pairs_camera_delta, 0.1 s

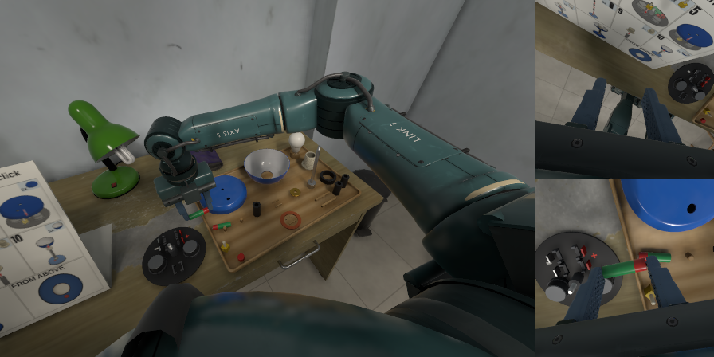R -174 77 507, 1 70 71, 86 -37 35, 49. L -465 63 222, 0 70 71, 71 -50 49, 42. Base. Head -22 45. Camera 501, 0 -71 -71

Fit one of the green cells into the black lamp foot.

R: position x=-52 y=+18 z=-13 rotation rx=+0.0 ry=+0.0 rz=+0.7 grip=-10 | L: position x=+0 y=+0 z=+0
